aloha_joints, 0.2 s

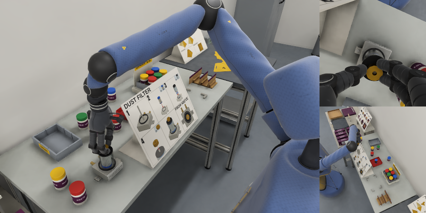R joints 127 7 -107 103 -70 33 68, 652 142 134, 0 1 -100, -46 89 1, 19, tips 0 -22 177, 15 16 176, -15 23 178. Torso joints 494. Base. Camera 46 486 774, 56 -60 -56, -72 -69 1
[2.214, 0.129, -1.863, 1.789, -1.224, 0.577, 1.184, 0.13, 0.000, -0.022, 0.177, 0.015, 0.016, 0.176, -0.015, 0.023, 0.178, 0.494, 0.000, 0.000, 0.000]

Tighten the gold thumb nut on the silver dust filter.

[2.225, 0.117, -1.884, 1.782, -1.208, 0.589, 1.396, 0.03, 0.000, -0.004, 0.169, 0.015, 0.011, 0.174, -0.015, 0.006, 0.173, 0.494, 0.000, 0.000, 0.000]
